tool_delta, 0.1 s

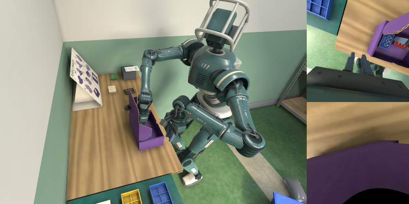R -45 800 743, -16 98 -6, -31 1 95, 87. L 122 694 583, -13 99 -6, -44 0 90, 21. Base. Camera 832, 4 63 77, 100 -6 0

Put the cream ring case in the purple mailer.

R507499455 L500500500
